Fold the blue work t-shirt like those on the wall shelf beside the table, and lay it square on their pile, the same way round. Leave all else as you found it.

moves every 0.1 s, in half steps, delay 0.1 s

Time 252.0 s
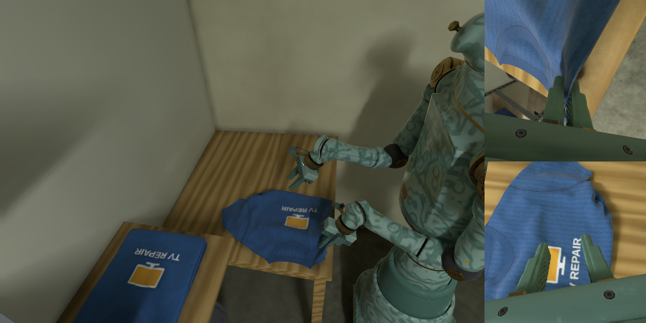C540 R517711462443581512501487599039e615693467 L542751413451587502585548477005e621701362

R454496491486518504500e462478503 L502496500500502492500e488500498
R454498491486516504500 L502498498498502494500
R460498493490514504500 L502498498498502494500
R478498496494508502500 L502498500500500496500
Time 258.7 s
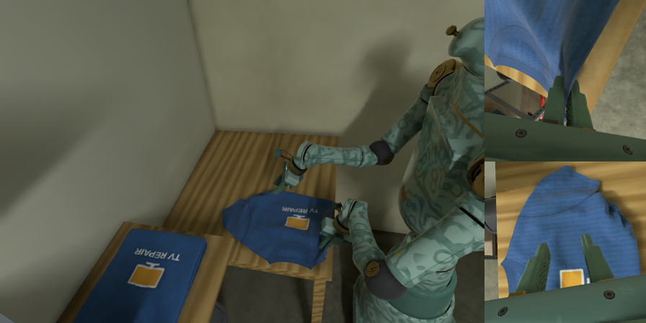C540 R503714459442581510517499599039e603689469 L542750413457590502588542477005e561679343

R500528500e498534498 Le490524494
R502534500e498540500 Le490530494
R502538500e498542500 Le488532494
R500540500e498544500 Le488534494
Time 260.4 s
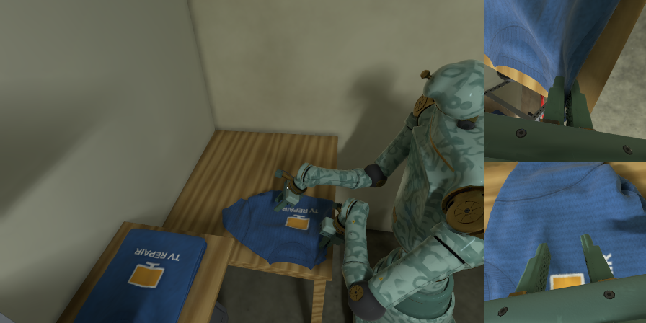C540 R503738459442581510517500599039e602718468 L542750413457590502588542477005e552700341

hold
L502500500
L506500504 B501501501
L510500508500502500500 B503503503
L512500514 B505506505
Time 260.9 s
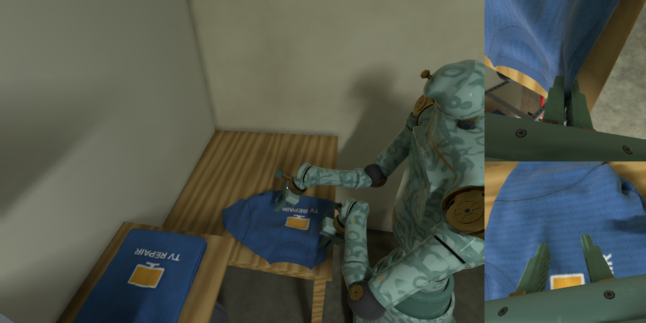C540 R503738458442581510517500599039e601718468 L542750414457590502588542477005e552700341

L516500518500502500500 B507508507
L520500522500504500500 B508509508
L524498526 B508510509
L526498530500504500500 B509511509
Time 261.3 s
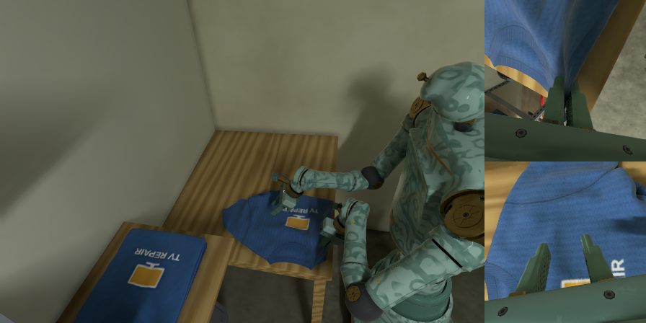C540 R499738454442581509515499599039e598718465 L542750413457590502588542477005e551702341

L528500530500504500500 B510511510
L526500528500504500500 B510511510
L526500530500506498500 B510512510
L528498528 B510512510
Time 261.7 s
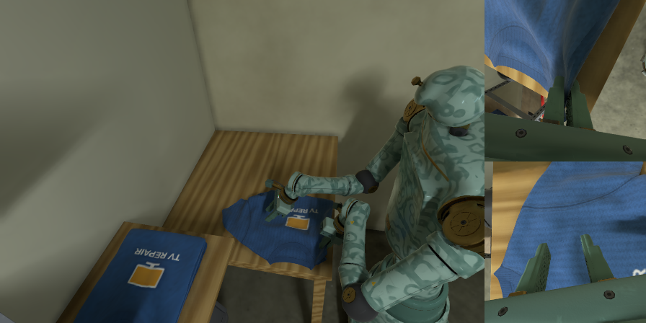C540 R492738446442581508512499599039e591718460 L542750413457590502588543477005e549704342

L524500524502504500500 B509510509
L520500522 B508508508
L518498522500502500500 B507507507
L514498516 B505506505
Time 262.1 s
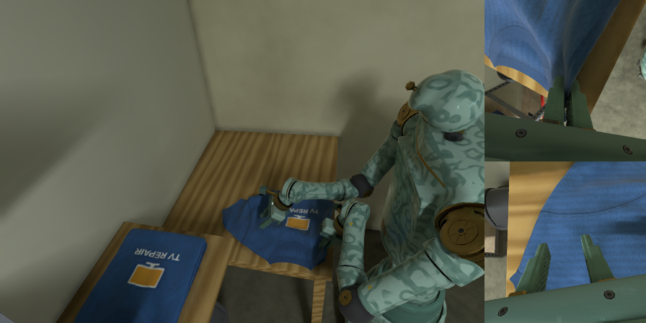C540 R487738439442581506510499600039e585718456 L542750413457590503587543477005e547706342

L508500508500502500500 B503504503
L506500504
hold
hold
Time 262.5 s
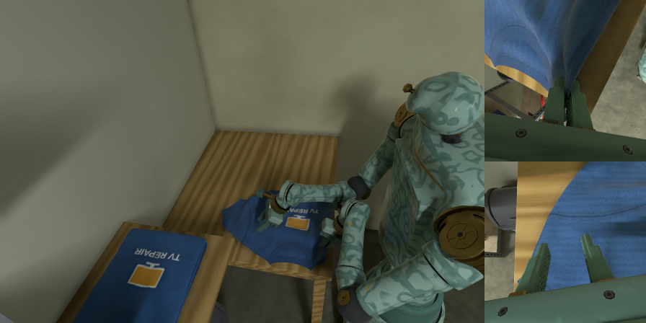C540 R485738436442581506509499600039e582718454 L542750413457590503588543477005e547707342

hold
hold
hold
hold
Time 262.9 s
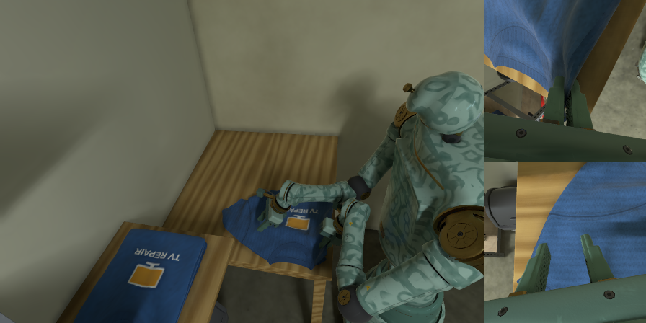C540 R485738436442581506509499600039e583718454 L542750413457590503588543477005e547707342

R498504494500504498497
R496510486498506494500
R496514482498508492500
R496518482498510492500
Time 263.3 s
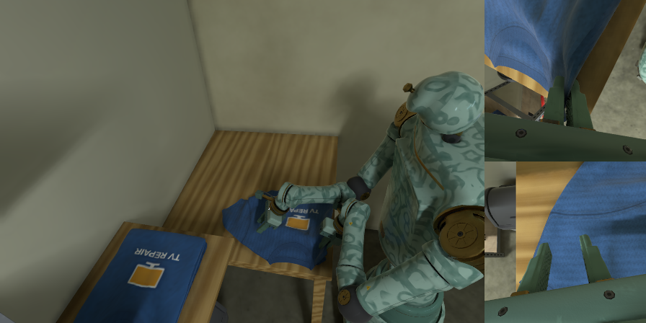C540 R484740434444583507512500599036e581717452 L542750413457590503588543477005e547707342

R494520484498510492500e480486492
R492520484498510492497e476484504
R494524486498510492500
R494526486498510492500
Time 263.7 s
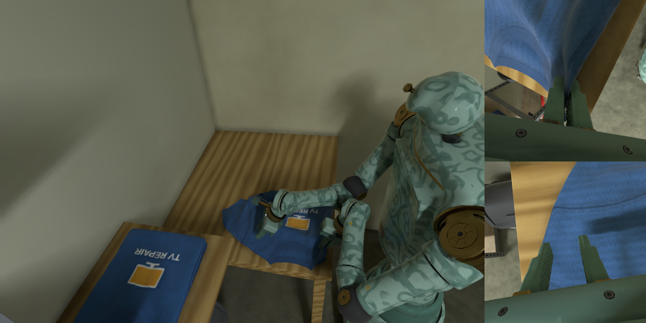C540 R483744431450586510519500598033e577714450 L542750413457590503588543477005e547707342

R494528486498510492500e478482496
R492528490498508492500e474480506
R492530494498504492500e478482506
R492530494498502494500e482484502
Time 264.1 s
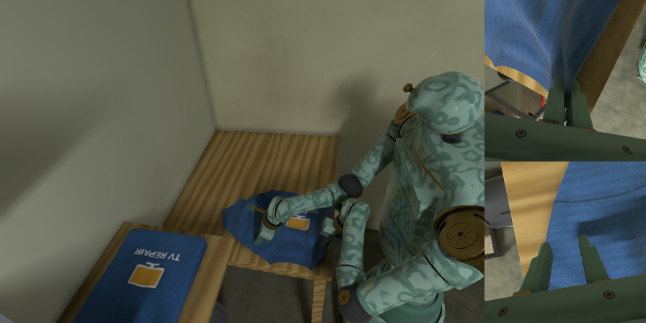C540 R481751428456589512526500597033e573710449 L542750413457590503587543477005e547707342

R492530494498500496500
R494528496498500496500
R498518498
hold
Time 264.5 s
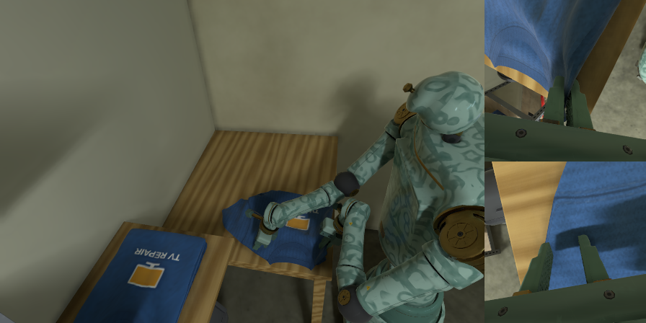C540 R479757427459591511526500596033e569707449 L542750413457590503588543477005e547707342

hold
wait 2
R500500500
R498502500
R498504500
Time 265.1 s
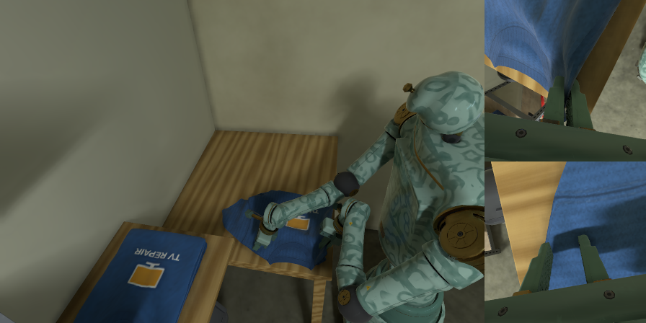C540 R479758427459591511526500597033e569706449 L542750413457590503588543477005e547707342

R498504502
R498504500
R498504500
R500504500
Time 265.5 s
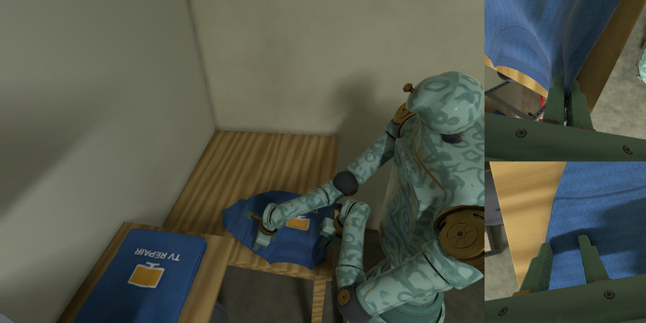C540 R478759427459591511526500597033e568706449 L542750413457590503588543477005e547707342

R500504502500500500497
R498504502500500500509
R498504500
R498504500
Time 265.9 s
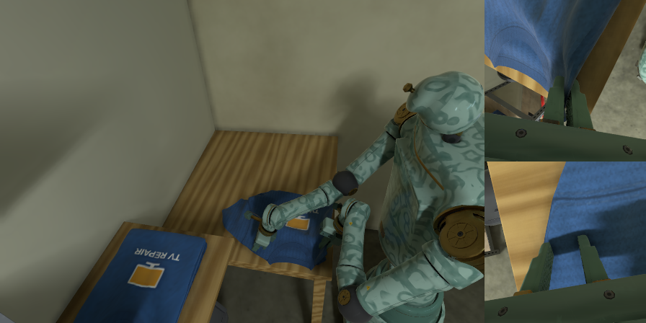C540 R478760428459591511526500597032e568705449 L542750413457590503588543477005e547707342

R498504500
R500504500
R500504500
hold
hold
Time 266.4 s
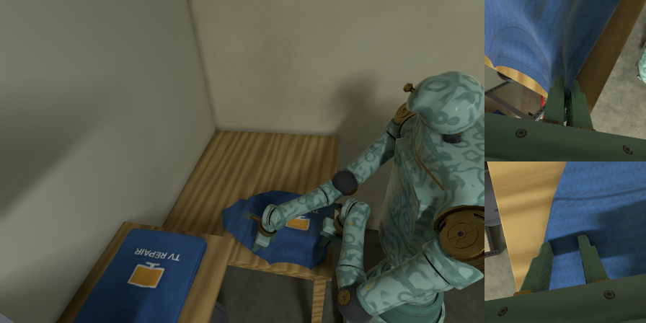C540 R478760428459591511526500597032e567705449 L542750413457590503587543477005e547707342

R500506500
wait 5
R500504502500500500497
hold
R502506502498500500497
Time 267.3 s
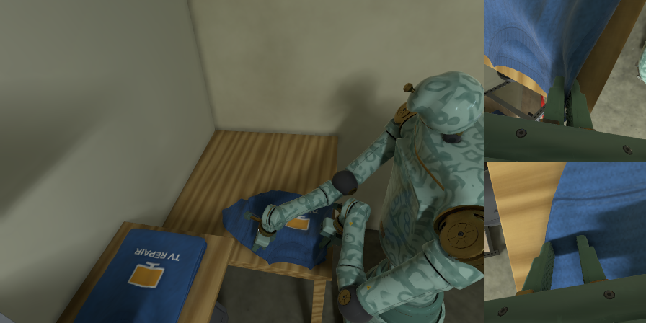C540 R478760428459591512526499597029e567705449 L542750413457590503587543477005e547707342

R502506504
R502506504500500500496
R502506506
R502506506500500500497
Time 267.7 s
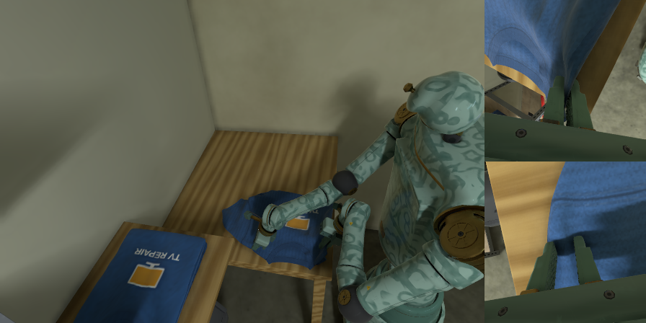C540 R478760428459590511526500597023e567705450 L542750413457590503587543477005e547707342

hold
R502506506500500498497
hold
R502506506500500500497
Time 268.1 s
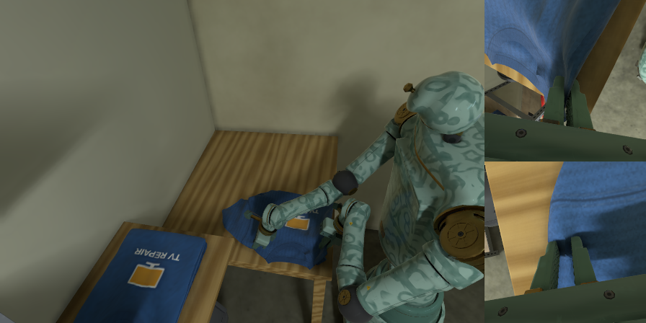C540 R478760429459590511526500597017e568705450 L542750413457590503587543477005e547707342

R504506508
R504506508500500500493
R502508508500500498493
R502508508
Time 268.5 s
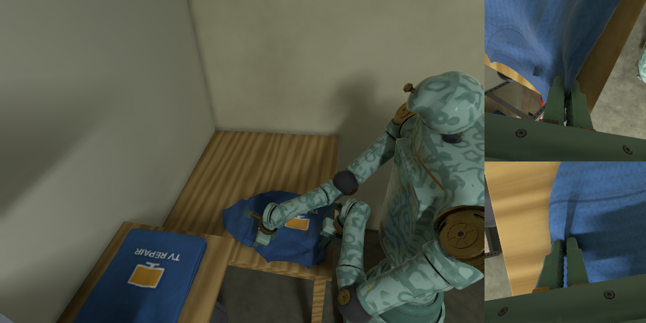C540 R478760430459590511526500597006e568706451 L542750413457590503587543477005e547707342

hold
R504506506
R504508504500500500490
hold
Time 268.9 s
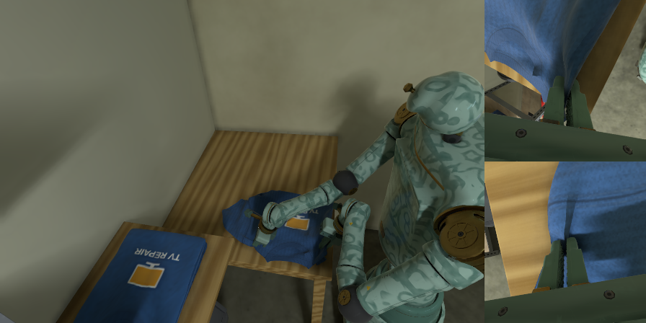C540 R478760430458590511526500597004e569707451 L542750413457590503587543477005e547707342

hold
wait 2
R502494506 L500484506500506500500
R502480508 L498466512500512498500
R500466508500498498500 L498458514500514498500
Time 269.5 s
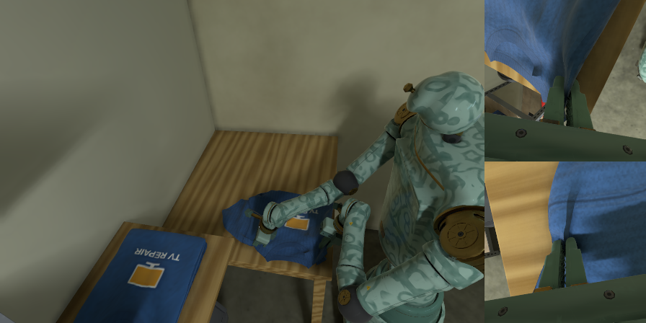C540 R478759431459590511526500597004e569707451 L542749414457590503587543476005e546707342

R502460508 L498458514500514500500
R500460508 L498460516500514500500
R500460510500498500500 L498458518498516500500
R500458512 L498458518498516498500
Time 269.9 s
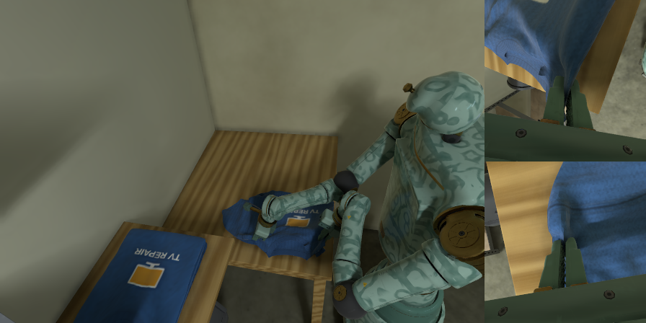C540 R479752433459591511525500597004e569707452 L541741417458590508584542467005e543703344

R502458512500498498500 L498460518500518500500
R502458514500498498500 L500464520502518500500
R500458514500496496500 L500464520502518500500
R500458518500496496500 L498464522500518500500
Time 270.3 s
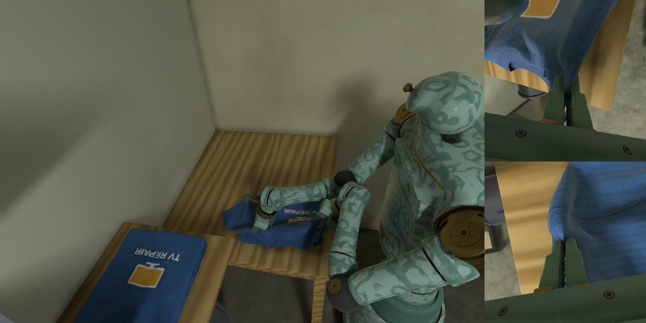C540 R479743435460591510523500597004e569707452 L541732421459590513580542456005e540699347

R500456520498498496500 L498464524500518500500
R500458522498498494500 L500468522502518500500
R500458524500498494500e484484508 L500470522502518502500
R500458526500496494500e482484518 L500470524502518502500
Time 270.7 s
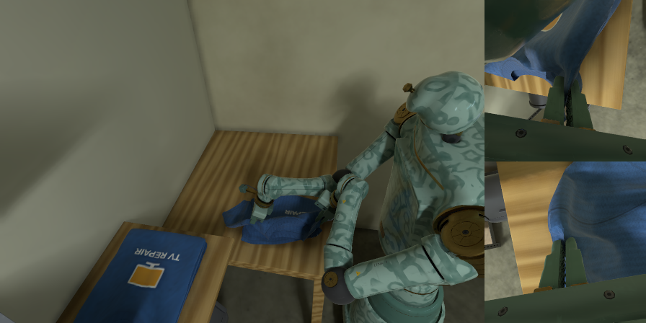C540 R478733440463593508520500598004e566704452 L540725426462590520572543446005e537695350

R500460528e482484524 L500472526502520502500
R498462528498498496500e484484518 L500476524502518502500
R500464526498498494500 L500476522502518502500
R500466528496498494500 L500476522500518502500
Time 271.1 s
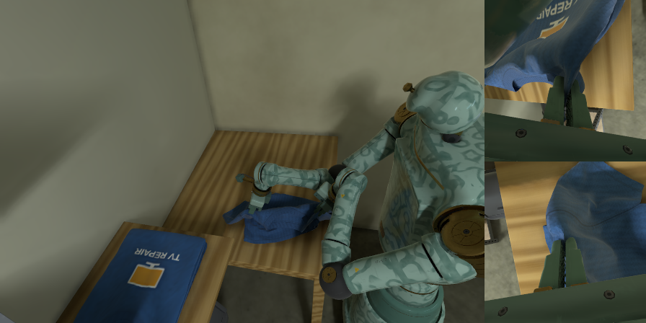C540 R478726445466594507519500598004e563701455 L540720431463590525565544438005e536693352

R500468528494498496500 L500478524500518502500
R500470530492498496500 L500480524502516504500
R500470530492498494500 L500482524502516504500
R500472530494498494500 L500484522502516504500
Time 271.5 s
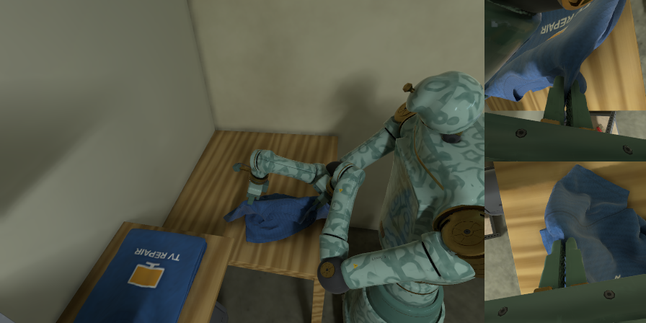C540 R478719451469595502517503598004e560698456 L539715435465589530556546431005e536692355

R500476530494498496500 L500484520500516502500e504502514
R500476530494498496500 L502486520500514502500
R500478528 L502488520502512502500
R500486516498500498500 L500492512502508502500
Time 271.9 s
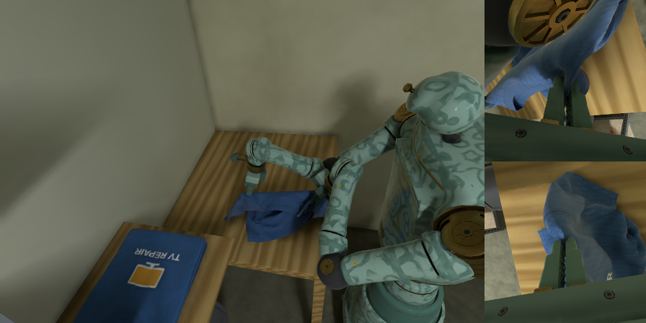C540 R478714457473596497516507599004e557694458 L539712440467588534547547425005e536692358

hold
hold
hold
hold
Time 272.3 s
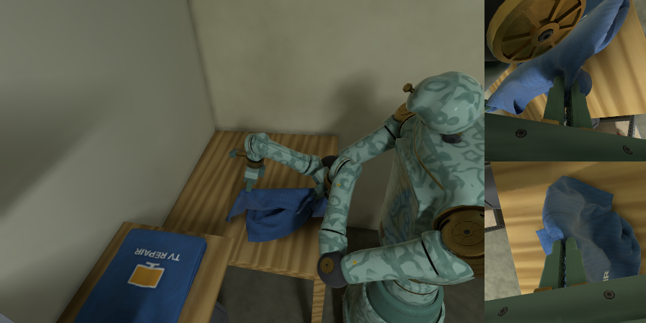C540 R478712460474597496516508598004e556693459 L539711442467587536544548424005e536692359

R502498500
hold
hold
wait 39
Re500502510
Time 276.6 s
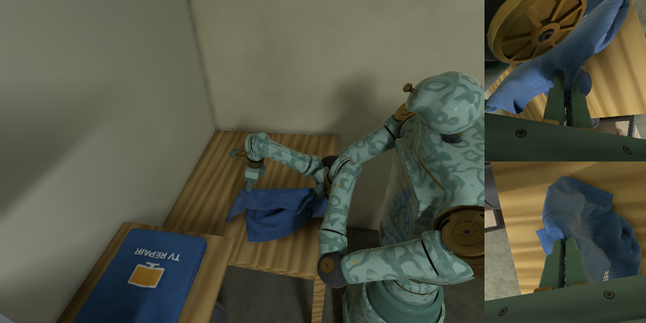C540 R478712460474597496516508598004e557693458 L539711442467587536544548424005e536692359

Re500502518
hold
hold
hold
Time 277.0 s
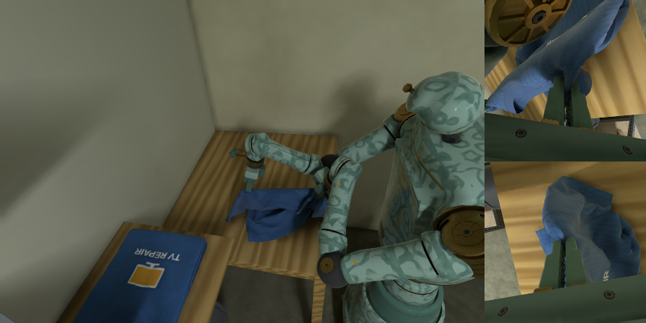C540 R478712460474597497516508598004e557693461 L539711442467587536544548424005e536692359

B500499500
B500494499
B500485498
B500476496
B500468495
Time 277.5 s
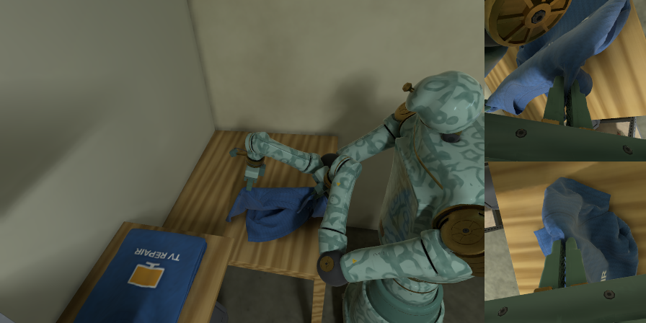C540 R478712462474597497516507598004e557693464 L539711444468587536544548424005e536692362

B501461494
B501454493
B500449492
B500445491
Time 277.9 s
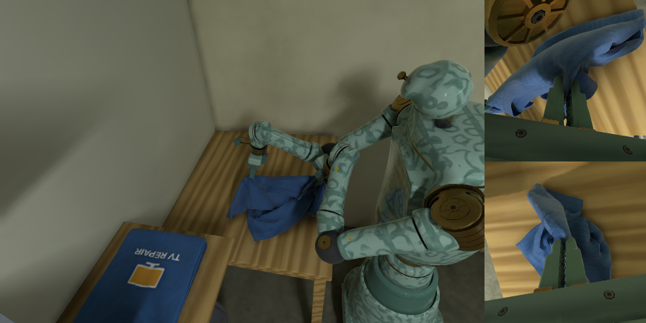C540 R482712481474597497518508598004e561693481 L543711461468587537543548423005e538692379

B500442491
B500441491
B500440491
B500441491
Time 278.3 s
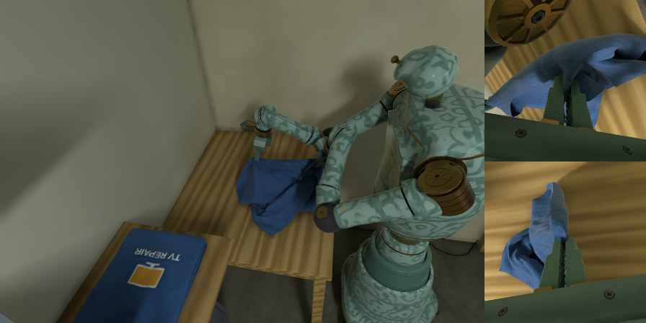C540 R488712508474597498520508598004e567693506 L549711487469587537541548422005e542692405

B500444491
B500449492
B501454493
B501460494
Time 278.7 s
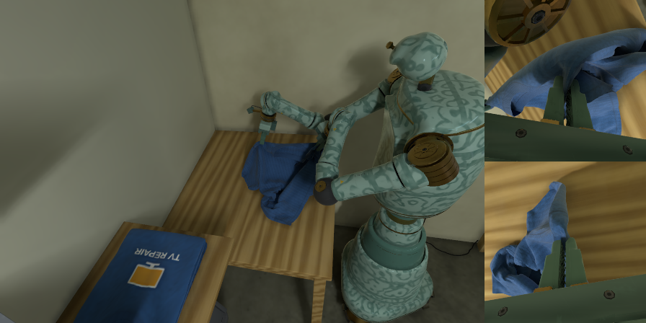C540 R496712536474596498523508597004e574693531 L555712513470588538539547421005e547692431

B500467494
B500475496
B500483497
hold
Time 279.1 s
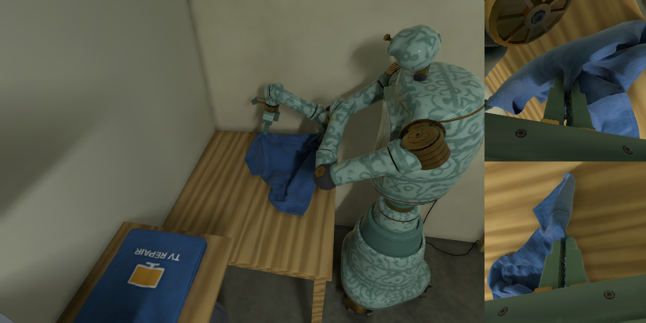C540 R500712552474596498524508597004e579693546 L560712529471588538537547420005e549692446

hold
hold
hold
hold
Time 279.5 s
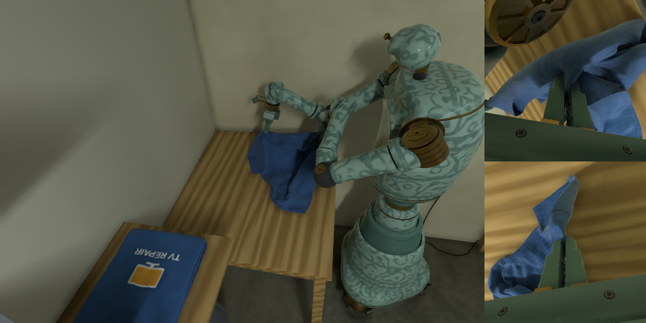C540 R501712553474597499525508597004e579693548 L560711530471587539537548420005e550692448

hold
hold
hold
hold
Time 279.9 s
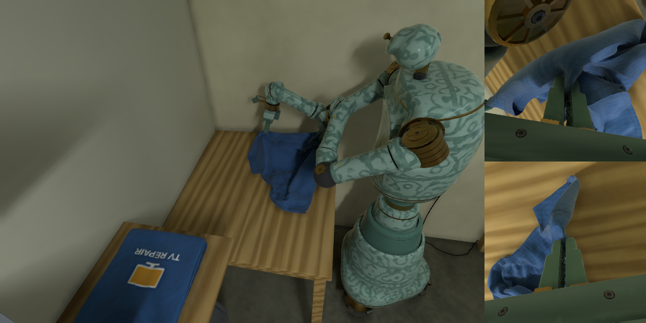C540 R501712554474597499525508597004e579693548 L560711530471587539537548420005e550692448

hold
hold
hold
hold
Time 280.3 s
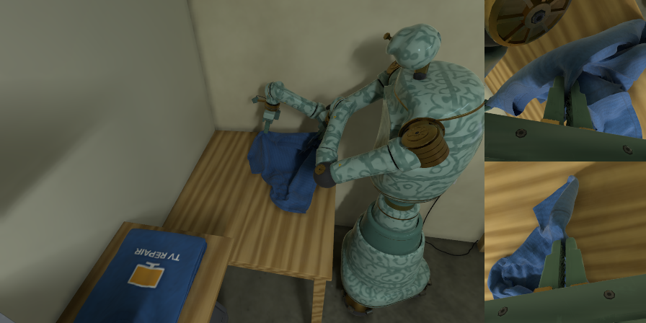C540 R501712554474597499525508597004e579693548 L560711530471587539537548420005e550692448

hold
hold
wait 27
R500508508 L502506506500508502500
R500518516 L504512514498516502500
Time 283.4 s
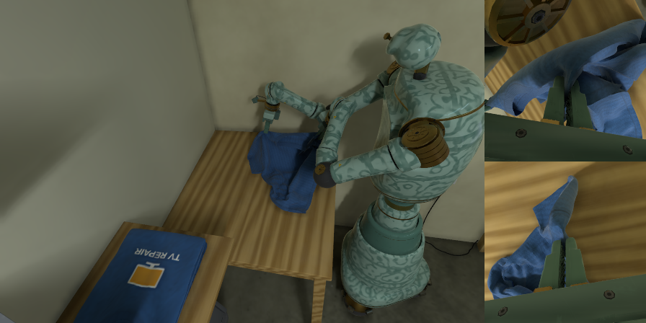C540 R501712554474597499525508597004e579693548 L560711530471587539537548420005e550692448

R500524520498500502500 L506516518498518502500
R500526522 L506518520498520502500
R500528522 L506520520498520504500
R500528522500498502500 L506522520498522504500
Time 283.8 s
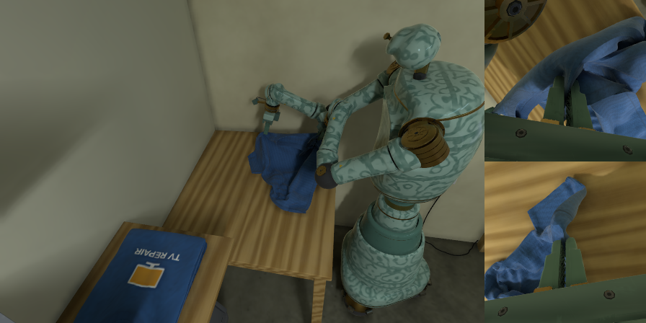C540 R500717558473596498525509597004e581695551 L561715534474588541526547416005e551694449

R500528522 L508524520498522504500
R500530524 L508526520498524504500
R502530524500500502500 L508526522498524504500
R502532522498500504500 L508528522498524502500
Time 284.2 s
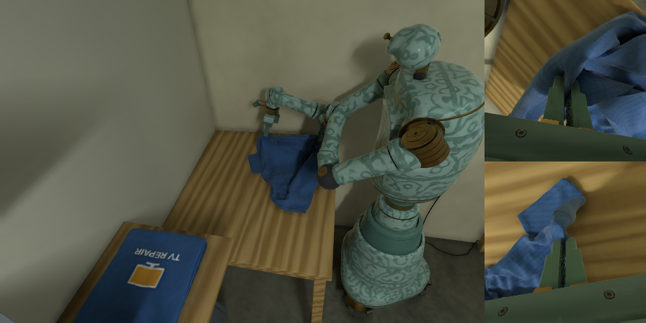C540 R500724563473596498524509597004e583697556 L562720538478588543511546412005e553696450

R504532522 L508530522498524502500
R504532522 L508532522498524504500
R506534522500500502500 L508532524498526504500
R506536520 L508532524498526504500
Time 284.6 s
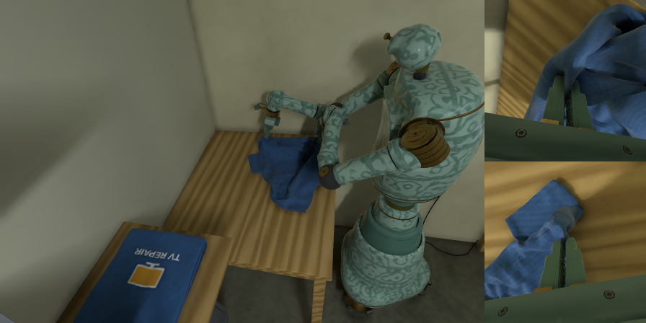C540 R501731567471596497523510597004e585699559 L563727543484588544495544410005e555698451

R506534520498498502500 L510534522498526504500
R506534520 L510536522498524502500
R508534520 L510536522498524502500
R508534520 L512538522498526502500
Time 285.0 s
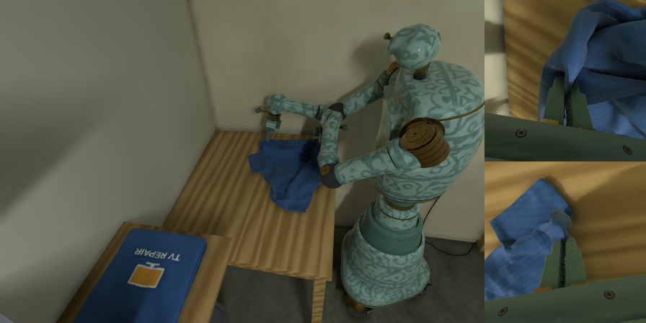C540 R502738572471596496522511597004e588701562 L564734548489588545477542412005e557698453

R508534518498500502500 L512538522500524502500
R508534516 L512538520500524502500
R508532516 L512538518498524502500
R508532514 L512540518498522502500
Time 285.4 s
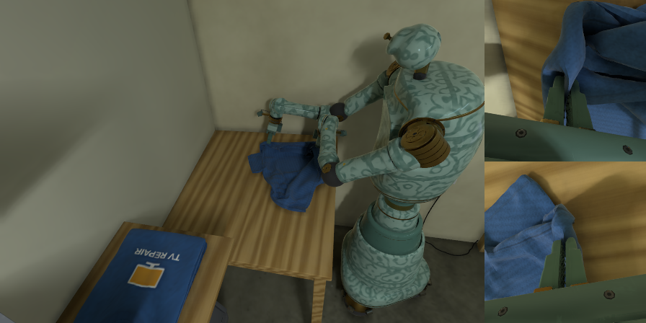C540 R503746576470595495522512597004e591703565 L566743553496589546461541417005e559699456

R508530514498500502500 L512538520500520502500
R508530514 L512538518500520504500
R508528512 L512536516498520502500
R508526510 L510534514498518502500
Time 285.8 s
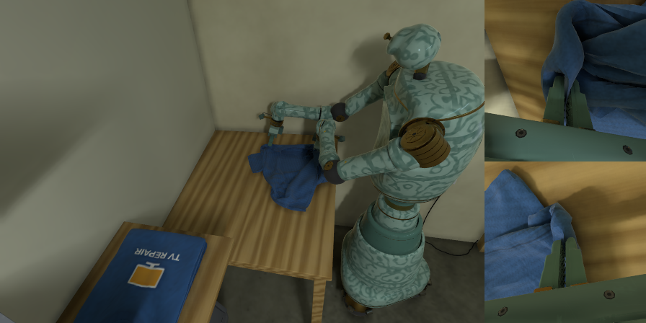C540 R505753579470595494522513597004e593704567 L568751557500589545448539424005e562700460

R506514506 L508520510500512500500
R502504502 L506506502
hold
hold
